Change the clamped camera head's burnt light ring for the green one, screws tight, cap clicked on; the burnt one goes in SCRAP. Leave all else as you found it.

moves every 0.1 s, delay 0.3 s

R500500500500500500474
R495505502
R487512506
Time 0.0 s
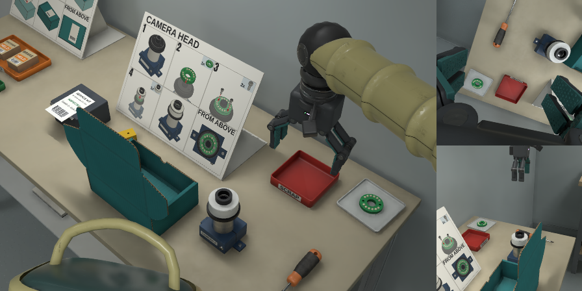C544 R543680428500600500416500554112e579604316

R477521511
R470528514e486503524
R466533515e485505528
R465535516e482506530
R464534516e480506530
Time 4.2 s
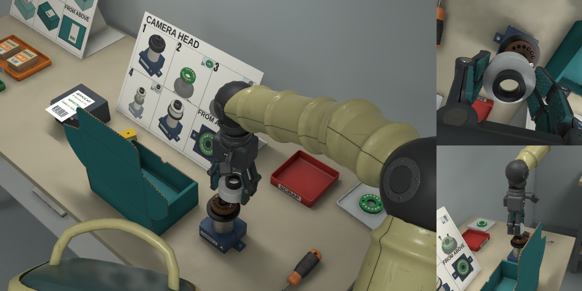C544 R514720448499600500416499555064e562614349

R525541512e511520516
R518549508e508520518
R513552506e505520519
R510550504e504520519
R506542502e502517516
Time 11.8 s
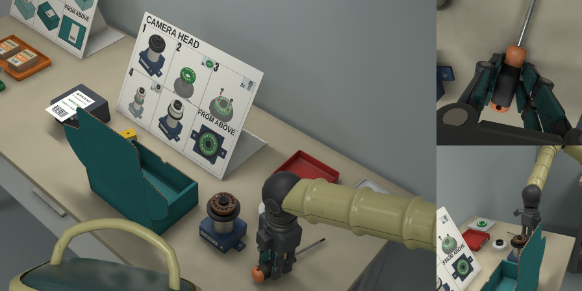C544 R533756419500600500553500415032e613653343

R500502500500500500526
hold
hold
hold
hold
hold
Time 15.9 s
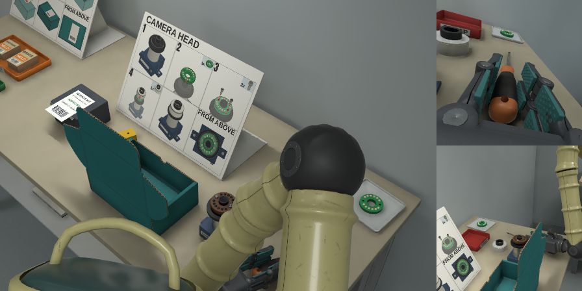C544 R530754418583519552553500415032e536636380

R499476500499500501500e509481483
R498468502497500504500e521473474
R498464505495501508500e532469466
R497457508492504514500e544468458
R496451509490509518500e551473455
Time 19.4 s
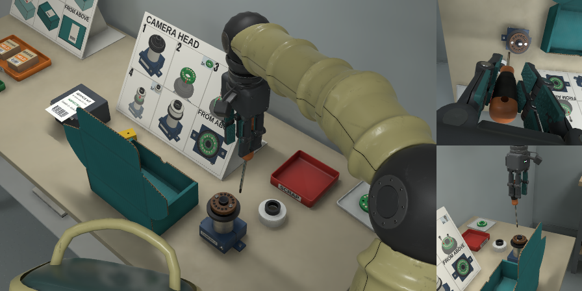C544 R512684444500600500440500580032e550600332

R489510504
R496510501
R500509500
R500508500
R500505500
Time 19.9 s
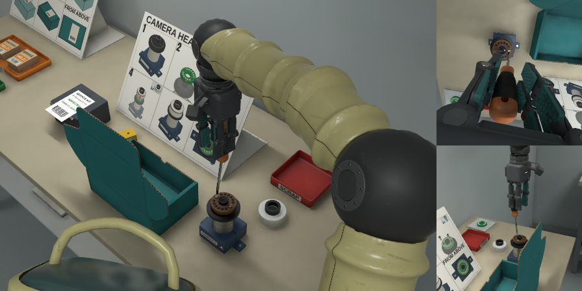C544 R501690447500600500438500579032e543602340

hold
hold
hold
R499504500500476500500e520509507
R499504500500452500500e538518512
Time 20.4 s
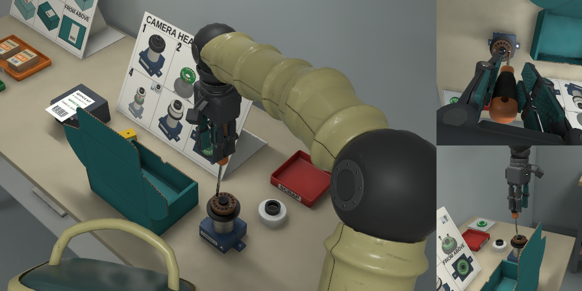C544 R501691447500600500438500579032e542602340

R500504500499442501500e544523515
R501503500499441502500e543525516
R500503499499441502500
R500503499498442501500e536528518
R499503499498441501500
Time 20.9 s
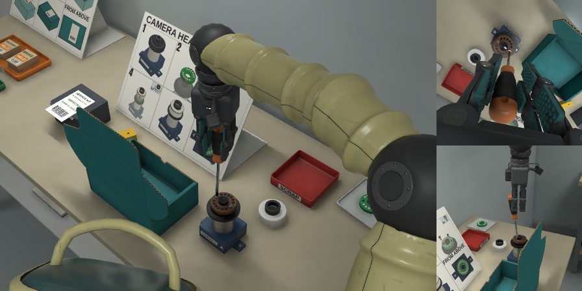C544 R501691447501600501403501523032e553607344

R500503499498441501500e532531519
R500504499498441501500
R500504499498441502500e526532517
R500504499498441501500e524532517
R500504499498441501500e521532517
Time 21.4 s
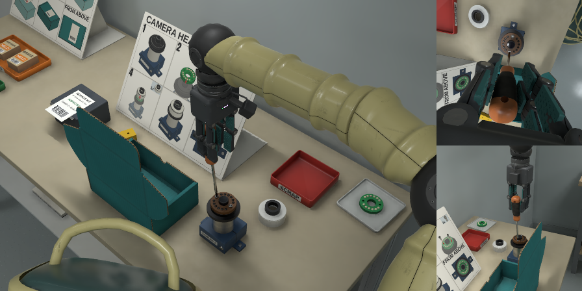C544 R501691447501600501442501418032e573623353

R500503500498442501500e517530516
R500503500498444500500
R500503499499444500500e512528515
R500503499499444500500
R501503500499443500500e511527514
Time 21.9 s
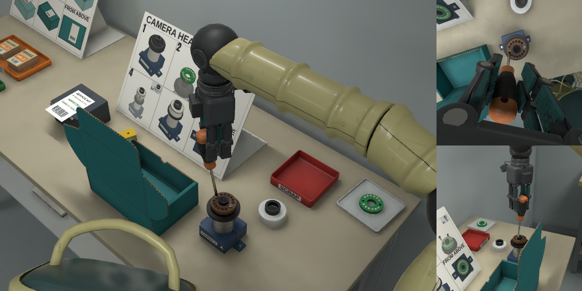C544 R501691447500600500535500406032e582635360

R500503500500445500500
R500500500500460500500e506518509
R500496501
R500495501500512501500
R500496500501537500500e495483491
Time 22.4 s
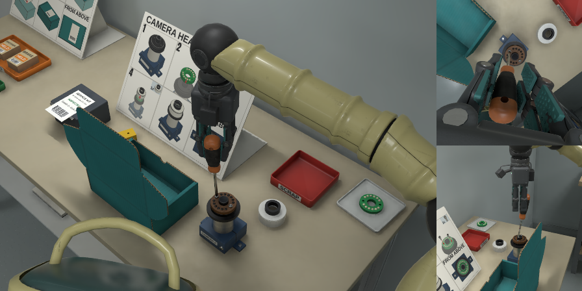C544 R501691447501600500599499483032e587650367

R500498499501551500500e493479489
R500499500500554500500
R500499500500555500500e490475488
R499499499500556500500
R500499499500557500500e487475487
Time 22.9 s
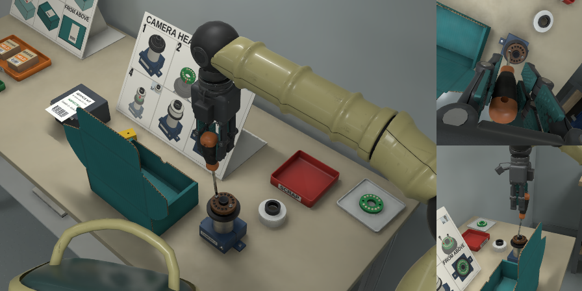C544 R501690447500600500569500428032e584641363

R500499500500557500500
R500499500500557500500e483475486
R500498500500557499500
R500499500500557499500e480474486
R500499500501558500500
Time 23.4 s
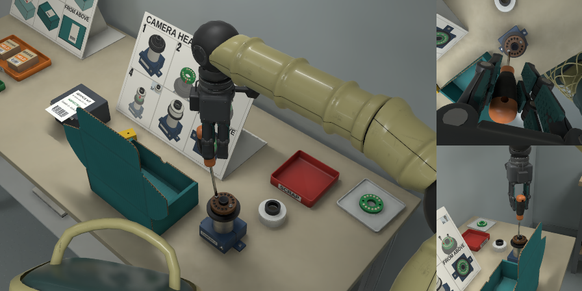C544 R501690447500600499471499404032e577628356

R501500501501559500500e475474484
R501498500500560500500
R499499500500560500500e467475484
R500499501501560499500
R501499500500560499500e462477485
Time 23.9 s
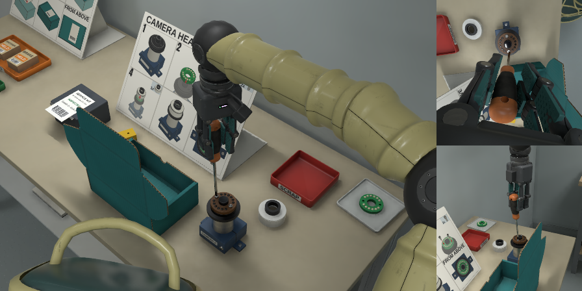C544 R501690447499600500402499482032e563613347

R500498500500559500500
R500499501501559500500e458481486
R500499500501560499500
R501499500500558499500e456487488
R501499500501548500500e477494494
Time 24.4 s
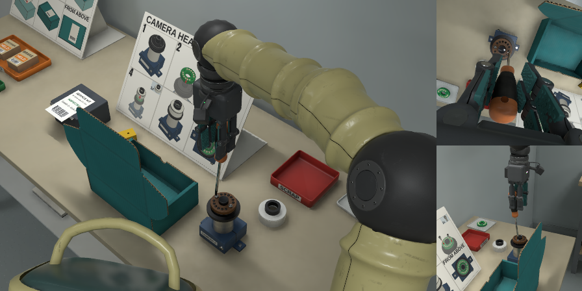C544 R501690447499600500441499581032e542601339

R501500500501536500500e488497497
R501499500500520500500
hold
hold
hold
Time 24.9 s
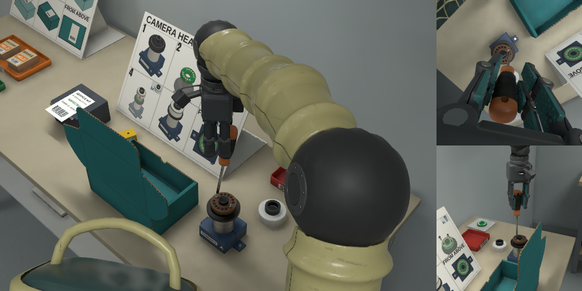C544 R501690447500600500515500599032e529598336

hold
hold
R500502498
R501503497
R501505498
R501506499
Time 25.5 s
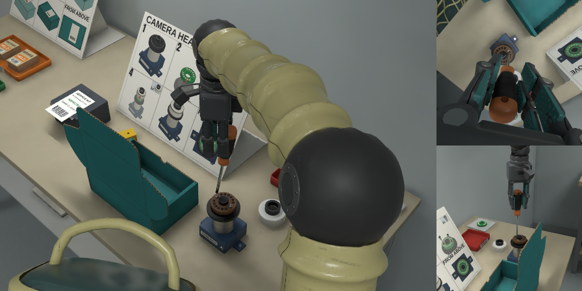C544 R501690447500600500515500599032e529598336

R500505500
hold
hold
R500503500500476500500
R501503499500452500500e542511509
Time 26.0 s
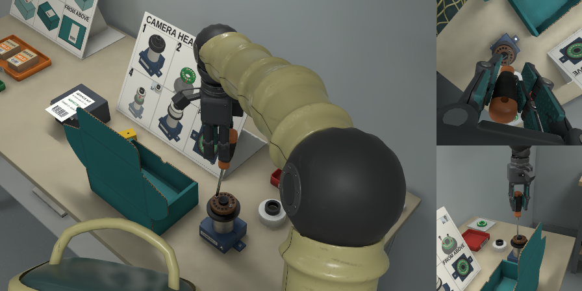C544 R501691447500600500515500599032e529598336

R502504499499443501500
R501503500498442501500e551520516
R499503500498442500500
R499503499498442500500e544524518
R500503499497442501500
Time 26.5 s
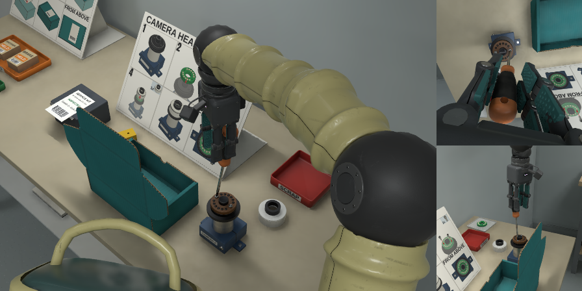C544 R502691447500600502442499582032e547603340

R501503499497441501500
R500504500497441500500e534530520
R500504499498442500500e531531520
R500504500498442500500e528531519
R500504500498442500500e525531519
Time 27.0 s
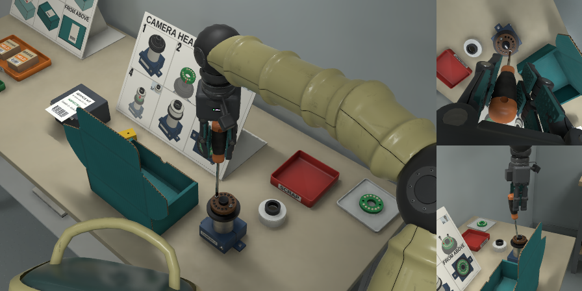C544 R502691447500600501401500487032e567615348

R499504500498442500500e522530519
R499504500498442500500e519530518
R499504500498441500500e517530517
R499504500498442501500e516530516
R499504500498443501500e514529516
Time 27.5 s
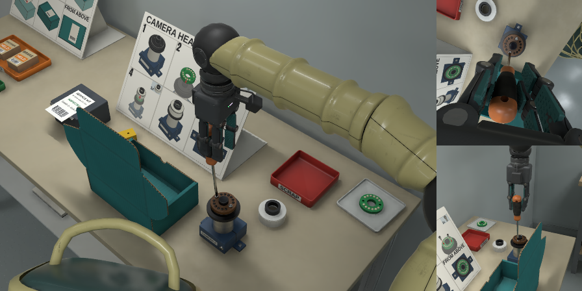C544 R502691447501600501463501407032e579630357

R499504499498444500500e512528515
R498504499499444500500e510527515
R498504499499444500500e508526514
R499504499499445500500e507525513
R499503498499445500500e507525512
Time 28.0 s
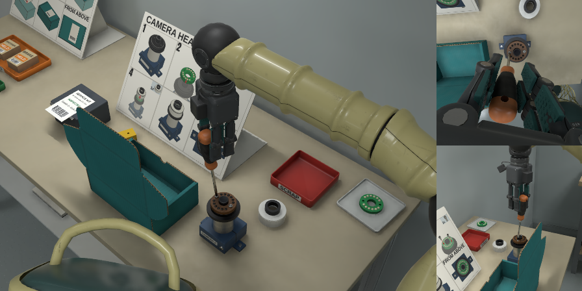C544 R501691447500600501562501422032e586644364

R499500499499460500500
R500496500
R500495500500512500500e497494498
R500496500500537499500e495484493
R500498500500551499500e493478490
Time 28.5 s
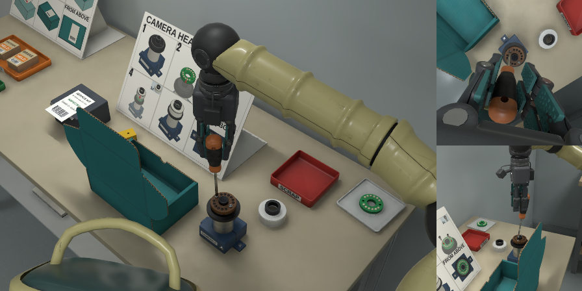C544 R501691447500600500599500486032e588653368

R500499500500555500500
R501499500501554500500e493477488
R502499500501554499500
R501500501500555500500e489477488
R500499500500556500500
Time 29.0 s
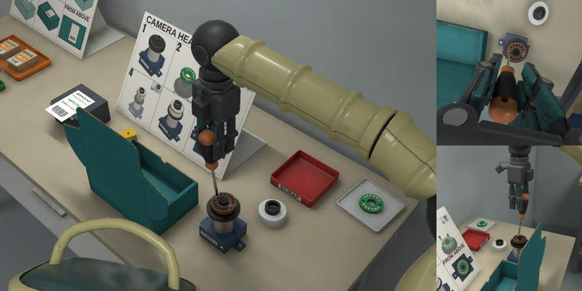C544 R501690447500600500553500415032e585642363

R501499500500557500500e487475486
R501498499500557500500
R501499499500557500500e484475485
R500499499500557499500
R500499499500557499500e478474484
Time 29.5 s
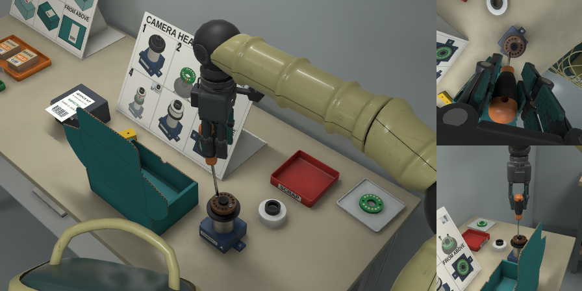C544 R502690447500600499453499412032e577628356

R500499499501557499500
R501499499501559500500e473474483
R500498499501560500500
R500499500500560500500e466475484
R499499500500560500500e464477485
